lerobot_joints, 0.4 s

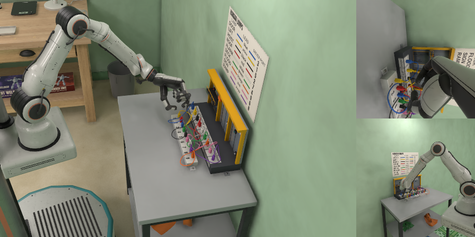R joints -15 33 108 102 -58 -91, 697 -53 899, 2 -77 -63, 100 -1 4, 11, tips 24 43 154, 25 90 157, 9 62 105, -14 57 94, -30 55 85. Torso joints 510. Base. Camera 19 -1265 2033, 37 66 -65, 89 -45 4
{"j1.pos": -14.9, "j2.pos": 33.4, "j3.pos": 108.1, "j4.pos": 102.1, "j5.pos": -57.9, "j6.pos": -91.3, "grip.pos": 8, "thumb_x.pos": 24.2, "thumb_y.pos": 43.3, "thumb_z.pos": 154.1, "index_x.pos": 25.0, "index_y.pos": 89.6, "index_z.pos": 156.7, "middle_x.pos": 9.0, "middle_y.pos": 61.9, "middle_z.pos": 105.1, "ring_x.pos": -14.4, "ring_y.pos": 57.0, "ring_z.pos": 94.1, "little_x.pos": -30.2, "little_y.pos": 55.3, "little_z.pos": 84.6, "t1.pos": 510.1, "forward.pos": 0.0, "left.pos": 0.0, "turn_left.pos": 0.0}

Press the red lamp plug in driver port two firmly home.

{"j1.pos": -13.2, "j2.pos": 37.1, "j3.pos": 108.2, "j4.pos": 97.1, "j5.pos": -57.1, "j6.pos": -86.4, "grip.pos": 8, "thumb_x.pos": 24.6, "thumb_y.pos": 42.7, "thumb_z.pos": 154.1, "index_x.pos": 25.5, "index_y.pos": 90.0, "index_z.pos": 156.4, "middle_x.pos": 9.0, "middle_y.pos": 62.0, "middle_z.pos": 105.3, "ring_x.pos": -14.5, "ring_y.pos": 57.0, "ring_z.pos": 93.6, "little_x.pos": -30.2, "little_y.pos": 55.8, "little_z.pos": 84.2, "t1.pos": 510.1, "forward.pos": 0.0, "left.pos": -0.1, "turn_left.pos": 0.0}
